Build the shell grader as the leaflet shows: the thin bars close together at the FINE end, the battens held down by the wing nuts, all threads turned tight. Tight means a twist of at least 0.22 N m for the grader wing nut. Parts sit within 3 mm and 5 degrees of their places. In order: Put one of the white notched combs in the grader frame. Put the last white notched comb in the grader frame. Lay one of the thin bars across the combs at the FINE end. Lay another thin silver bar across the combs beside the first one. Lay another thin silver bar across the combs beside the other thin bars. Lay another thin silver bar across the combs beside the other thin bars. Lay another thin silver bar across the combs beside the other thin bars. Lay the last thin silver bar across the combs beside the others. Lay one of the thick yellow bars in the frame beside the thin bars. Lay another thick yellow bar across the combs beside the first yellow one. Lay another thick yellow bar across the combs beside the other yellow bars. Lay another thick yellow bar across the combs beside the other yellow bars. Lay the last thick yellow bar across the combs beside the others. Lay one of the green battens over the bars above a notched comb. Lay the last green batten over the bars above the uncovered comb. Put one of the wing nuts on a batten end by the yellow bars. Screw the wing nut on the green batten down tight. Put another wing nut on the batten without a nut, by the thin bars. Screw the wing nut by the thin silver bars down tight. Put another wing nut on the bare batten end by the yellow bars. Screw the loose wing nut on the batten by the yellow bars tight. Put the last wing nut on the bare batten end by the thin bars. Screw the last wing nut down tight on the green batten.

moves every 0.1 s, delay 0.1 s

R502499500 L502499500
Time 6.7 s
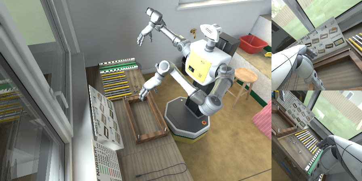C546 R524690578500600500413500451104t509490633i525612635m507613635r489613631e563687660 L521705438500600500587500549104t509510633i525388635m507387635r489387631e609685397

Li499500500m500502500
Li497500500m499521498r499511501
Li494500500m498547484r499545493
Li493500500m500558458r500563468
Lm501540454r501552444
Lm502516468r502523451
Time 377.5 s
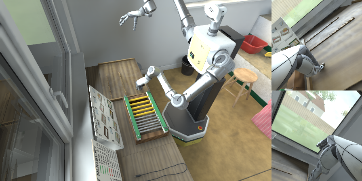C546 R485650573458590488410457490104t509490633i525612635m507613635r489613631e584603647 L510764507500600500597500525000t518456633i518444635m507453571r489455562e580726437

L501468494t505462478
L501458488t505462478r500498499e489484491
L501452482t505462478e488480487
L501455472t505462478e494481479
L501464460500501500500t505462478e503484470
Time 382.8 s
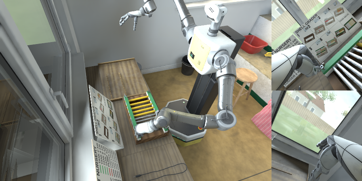C546 R485650572458590488410457490104t509490633i525612635m507613635r489613631e584604648 L504742380487599498599513509000t518456633i518444635m507452568r489453560e624694376

L501501501t506462478
Lt506462478
Lt506462478
Lt506462478
Lt506462478
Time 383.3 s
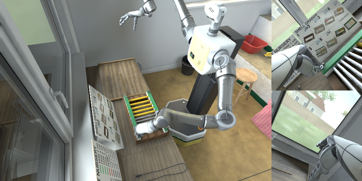C546 R485650572458590488410457490104t509490633i525612635m507613635r489613631e584604648 L504743380487599498599513509000t518456633i518444635m507452568r489453560e624694376

Lt506462478
L501501500t506462478
L501502500t506462478
L501502501t506462478
L501501501t503479491i504521490
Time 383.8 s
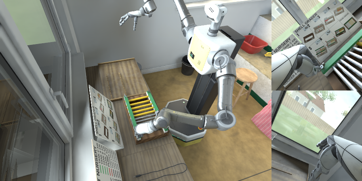C546 R485650572458590488410457490104t509490633i525612635m507613635r489613631e584604648 L504744380487599498599513509000t518456633i518443635m507452568r489453560e624695377

Lt500501500i500501500
Li500499500
hold
Lt500500499i500500499
Li500500499
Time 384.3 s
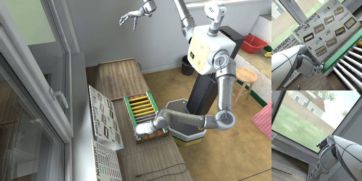C546 R485650572458590488410457490104t509490633i525612635m507613635r489613631e584604648 L504744380487599498599513509000t517458634i518441636m507452568r489453560e624695377

Lt499504500i500496499m500500501
Lt499507501i500493500m500501505r500502505
Li499493500m500501504
Lt499503501i499497501m500501508r500501506
L501499505500499498500t500503500i499497500r500501506
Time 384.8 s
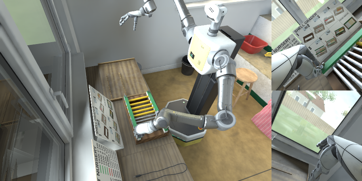C546 R485650572458590488410457490104t509490633i525612635m507613635r489613631e584604648 L504744380487599498599513509005t516465634i517434635m507453574r489455565e624695377

L501500513501497495500m500500506r500501505
L503500519502496493500t499503500i499497500r500501504
L509498520502496491500t499503500i499497500
L516497517502496493500t500504500i500497500
L521498510501496497500t499504500i500497500
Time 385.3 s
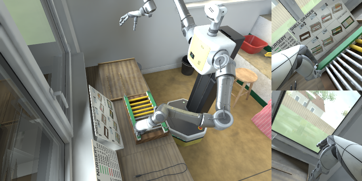C546 R484650572458590488410457490104t509490633i525612635m507613635r489613631e584604648 L508744388499600500599501515014t515469634i516426636m507453580r489456571e622694377

L521499502500496499500
L517499493500496499500t499504500i500500499
L510500485500495499500
L503500481501495500500t499505500i500496500
L496500482500495500500t500502500i500497500
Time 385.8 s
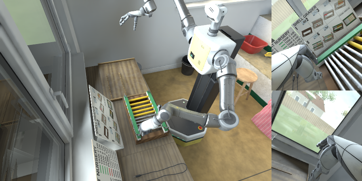C546 R485650573458590488410457490104t509490633i525612635m507613635r489613631e585604648 L515744385500600500597500523019t515474634i517425635m507453580r489456571e628694376

L490500485500495500500t500503500i499495500
L486500492500496500500i499494500
L485500501500496500500i498492501
L488500511499495500500i498492501e484505506
L493499519499495500500
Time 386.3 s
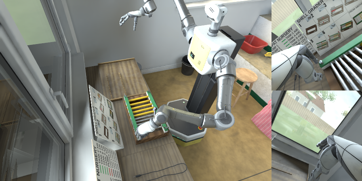C546 R485650572458590488410457490104t509490633i525612635m507613635r489613631e584603647 L509744382500600500595500532024t514477634i516421635m507453580r489456571e621695378

L499498523500496500500
L505498524500496501500i501498500
L510499520500496501500i501502500
L514500513500496500500i502506500
L515499503500496499500i502509500
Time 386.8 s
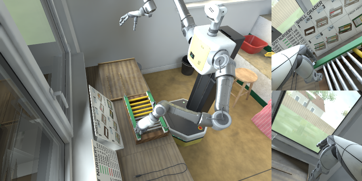C546 R485650572458590488410457490104t509490633i525612635m507613635r489613631e585604648 L511744391499600500592501540029t514478634i515413636m507453580r489456571e622699379

L514499493500496499500i502510499
L509500485501496500500i501510499
L503500481501496500500i500508499
L497500481500495500500
L491500484499495500500
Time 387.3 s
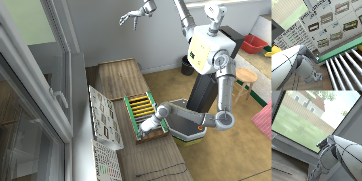C546 R485650573458590488410457490104t509490633i525612635m507613635r489613631e584604648 L514744384500600500589500546021t514478634i518428634m507453580r489456571e624698378

L487500491500495500500i498497501
L485499501500495500500i498494501
L486499510500495500500i498492501
L490499518500496500500i499492501
L496499523499496501500i499492501
